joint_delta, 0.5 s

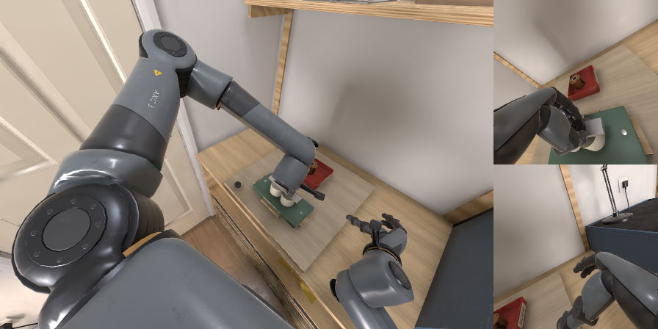R joints -3 40 -46 132 -34 -77 139, 492 -145 169, 70 41 -58, 50 -87 0, 85, tips 17 -4 124, 28 97 125, 6 97 124, -13 40 67. L joints 101 57 -110 116 -126 59 -78, 499 93 129, 0 1 -100, -100 -9 0, 20, tips 20 -27 123, 25 -64 125, 6 -64 125, -14 -43 56. Torso joints 675. Base. Camera 117 44 639, 57 37 -73, 55 -84 0

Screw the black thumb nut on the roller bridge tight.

R500500500500500500500501t500500500i500500500m500500500r500500500 L509505498503510499496516t499509500i501489500m500489500r500501503
